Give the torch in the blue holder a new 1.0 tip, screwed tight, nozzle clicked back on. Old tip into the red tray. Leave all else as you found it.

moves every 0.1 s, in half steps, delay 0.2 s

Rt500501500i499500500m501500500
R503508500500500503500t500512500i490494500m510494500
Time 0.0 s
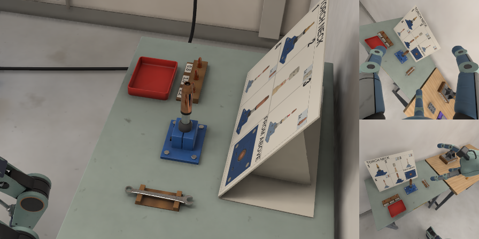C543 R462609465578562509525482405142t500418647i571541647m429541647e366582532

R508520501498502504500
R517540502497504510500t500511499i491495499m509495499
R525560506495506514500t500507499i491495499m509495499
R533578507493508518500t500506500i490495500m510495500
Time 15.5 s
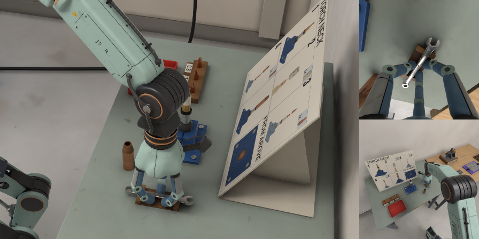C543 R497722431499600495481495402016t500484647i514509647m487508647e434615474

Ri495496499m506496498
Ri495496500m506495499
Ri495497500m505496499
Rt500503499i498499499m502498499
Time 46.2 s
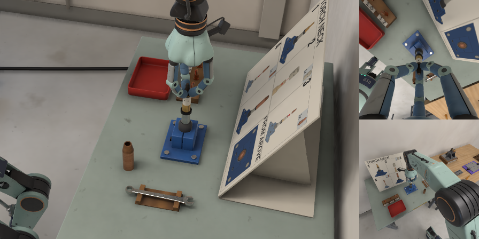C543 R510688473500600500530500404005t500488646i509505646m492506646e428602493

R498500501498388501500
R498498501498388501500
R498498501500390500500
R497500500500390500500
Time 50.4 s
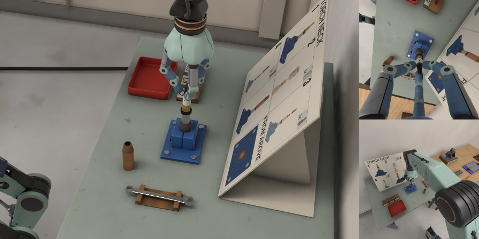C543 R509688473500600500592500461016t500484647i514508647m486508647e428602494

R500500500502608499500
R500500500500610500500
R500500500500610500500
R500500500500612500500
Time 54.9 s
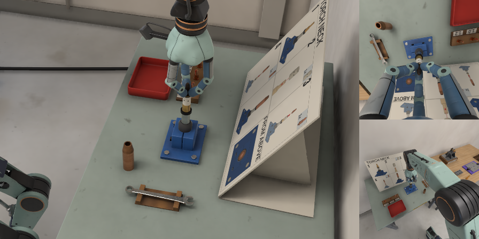C543 R510688473500600500569500573005t500490646i508506647m491505647e428602493

R499498498500388500500
R499498498500388500500
R499498498500390500500
R499498498500388500500
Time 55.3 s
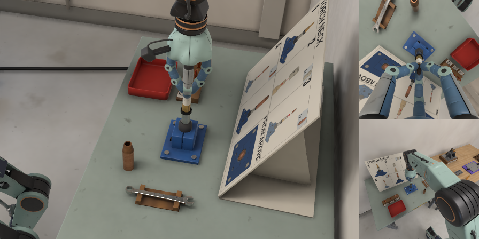C543 R510688473500600500493500600005t500489646i508506646m491505647e428602493

R499498498500388500500
R499498498499396498500
R499498498499434498500
R499498498498478501500
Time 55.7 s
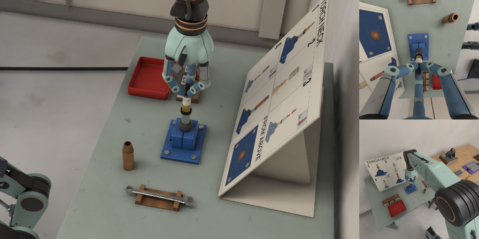C543 R510688473500600500421499562005t500489646i509505646m491505647e428602493

hold
R500498500500500500500i489489492m516495491
hold
Rt500508496i492492494m512496493
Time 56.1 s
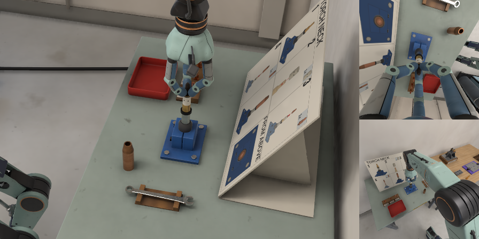C543 R510688473500600500411500545005t500489646i509505646m491504647e428602493

R499498498500502500500t500503499i497497498m504499498
Rt500499500i501500500m499500500
R499498498500504500500t500497500i503501500m497502500
R500500500500514500500t500496500i503502500m497502500
R500500500500552500500
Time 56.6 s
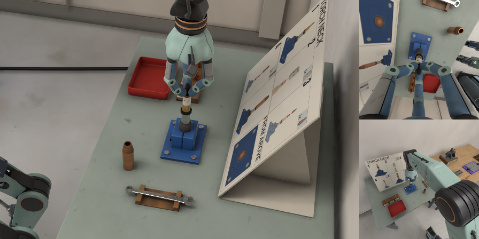C543 R510687473500600500411500546007t500488647i509505646m489505647e428602493

R500500500500590500500t500499500m498501500
R500500500500606500500i501501500m499501500
R500500500500610500500t500499500i501501500
R500500500500610500500t500499500
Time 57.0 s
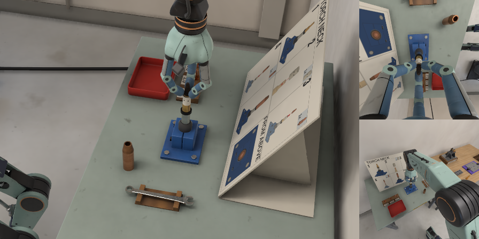C543 R509687473500600500434500575014t500485647i512507646m486507647e428602493

R500500500500610500500
R501500502500610500500m500501500
R501500502502610499500
R500502500502612499500i501500501
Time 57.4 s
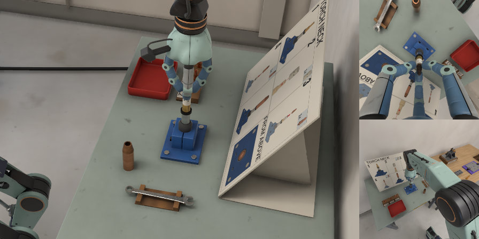C543 R509687473500600500510500599015t500484647i513508646m486507647e428602493

R499500498500610500500
R500500500500612500500i501500500
R500500500500610500500
R500500500500608500500
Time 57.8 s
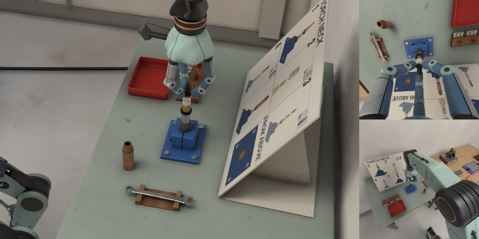C543 R509687473500600500580500560016t500484647i514508647m486508647e428602493

R500500500500610500500
R500500500502612499500
R500500500502610499500
R500500500500610500500
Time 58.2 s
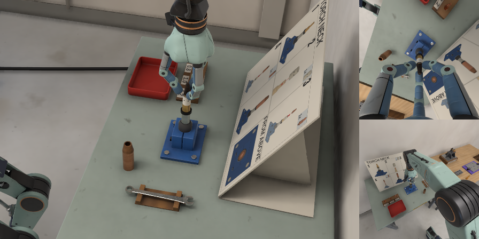C543 R510687473500600499598500481016t500484647i514508646m486508647e428602494

R500500500500612500500
R500500500500612500500
R500500500500612500500
R500500500500608500500
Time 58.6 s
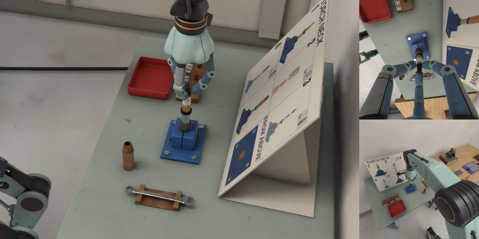C543 R510687473500600500553500415016t500484647i514508646m486508647e428602493

R500500500500608500500
R500500500499612498500
R500500500499612498500
R500500500502610499500
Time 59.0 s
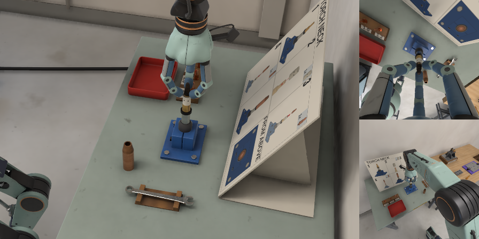C543 R510687473499600500474500404016t500484647i514508646m486508647e428602493

R500500500502612499500
R500500500500610500500
R500500500500604500500
R500500500500566500500
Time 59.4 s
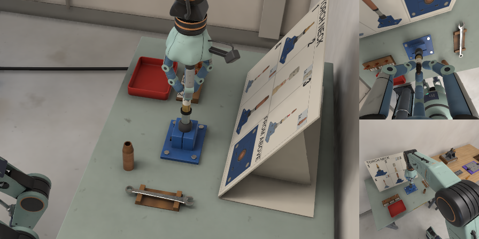C543 R510687473500600500411500455016t500484647i514508646m486508647e428602493

hold
hold
R500500500500500500500
hold
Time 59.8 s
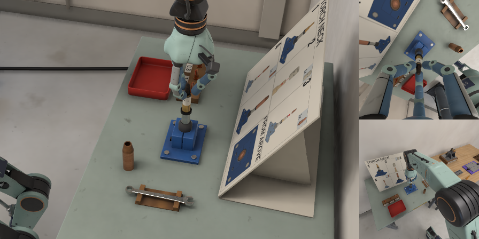C543 R510687473500600500400500503016t500484647i514508646m486508647e428602493

Rt500505500i496498500m505497499
hold
Rt500505500i496498500m505497500
Rt500500499i496498500m500499500
Rt500500499i496498500m500500499
Rt500502499i499499500m502499499
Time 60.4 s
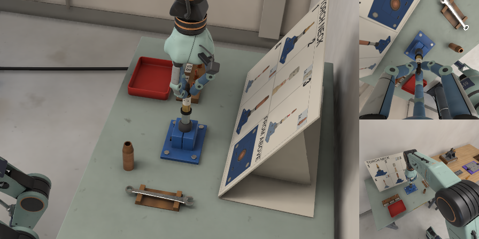C543 R510687473500600500400500503009t500487647i511506647m489506647e428602493

Rt500507498i495497497m508496497
Rt500510496i491495494m512493494
R500500500500492500500
R500500500500454500500
R500500500500412500500
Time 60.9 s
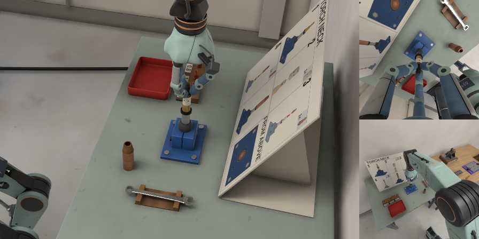C543 R510687473500600500400500503007t500488647i509505647m490506647e428602493

R500500500500392500500t500509496i492494495m511493494
R498500501500390500500t500510495i490494494m512492493
R498500501500390500500t500511495i488493493m513491492
R500500500500388500500t500512494i487494492
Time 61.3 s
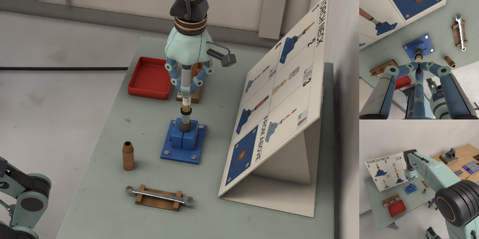C543 R510687473500600500413500451006t500488647i509505646m491506647e428602493

R500498500500386500500
R498498501500388500500m512490492
R498500501500390500500
R498500501500390500500
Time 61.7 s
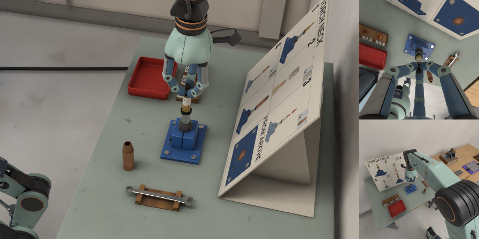C543 R510687473500600500478500402005t500489647i509505646m492506646e428602493

R500498500500388500500
R499498498500388500500
R497500500500388500500
R497500500500388500500
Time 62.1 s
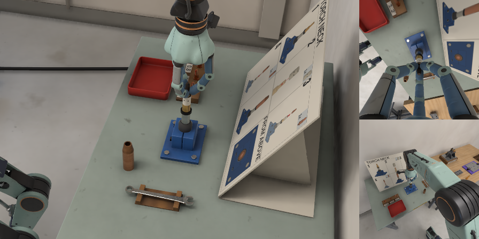C543 R510687473500600500558500418005t500489646i509505646m492506646e428602493

R498498501500390500500t500510495i486493491m511489492
R500498500500388500500
R499500498498390501500
R497500500497390500500
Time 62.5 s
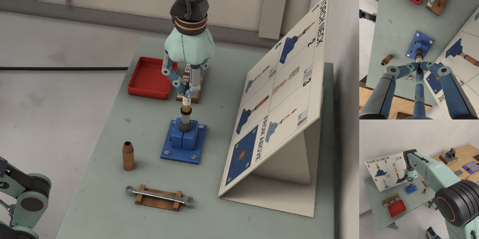C543 R510687473500600500599500488005t500490646i509505646m491506647e428602493

R497498500500386500500
R499498498500386500500
R499500498500388500500
R499498498500390500500
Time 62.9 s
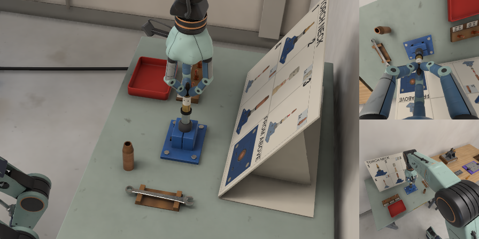C543 R510687473500600500576500565005t500490646i509505646m491506647e428602494

R499498498498390501500
R499500498498388501500
R499498498500388500500
R499498498500390500500
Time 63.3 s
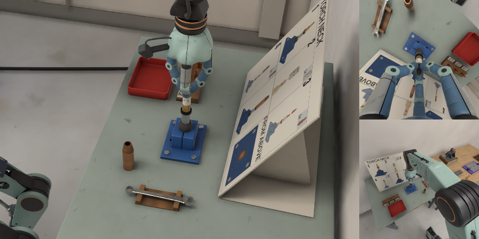C543 R510687473500600500503500600005t500489646i509505646m491506647e428602493

R499500498500390500500
R500498500500396500500
R500498500500436500500
R500500500500476500500
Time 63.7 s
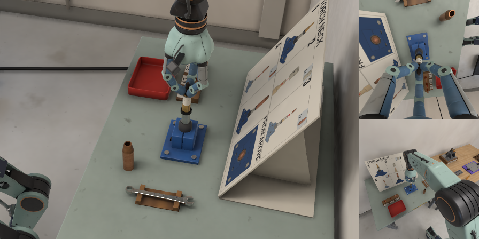C543 R510687473500600500428500569005t500489646i509505646m490506647e428602493

hold
hold
Rt500508496i490495494m510492494
R500498500500502500500t500503499i496498498m503497498
R500498500500504500500t500499500i501501500m499500500
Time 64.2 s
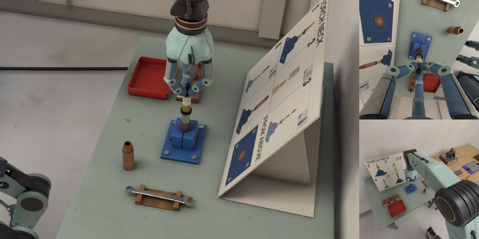C543 R510687473500600500411500546005t500489647i509505646m491505647e428602493

R499500498500514500500t500497500i503502500m497501500
R499500498500552500500t500496500i503502500m497502500
R500500500500588500500
R500500500500608500500
